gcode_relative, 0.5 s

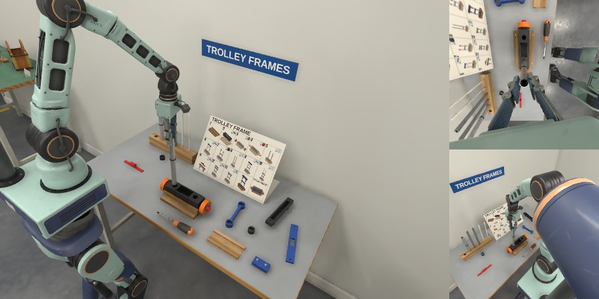R 410 -101 331, 0 0 -100, -97 -26 0, 21. Base. Camera -261 -759 974, 69 41 -60, 55 -83 6

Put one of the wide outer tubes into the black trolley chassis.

G91 G1 X0.2 Y0.4 Z-10.8 A0.0 B0.0 C0.0 S9.8
